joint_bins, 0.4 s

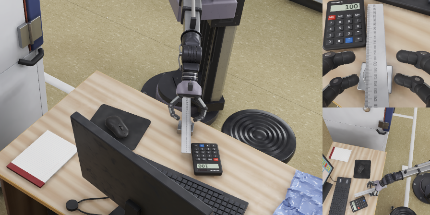R joints -75 124 124 0 -43 90, 282 877 61, 18 71 -68, 97 -25 0, 51, tips 18 -34 131, 18 33 131, -18 33 131, -18 -33 131. Torso joints 619. Camera 779 2150 1437, -21 -69 -70, -97 22 8

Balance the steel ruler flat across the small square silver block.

128 128 128 128 128 128 100 128 129 128 128 128 128 128 128 128 128 128 128 147
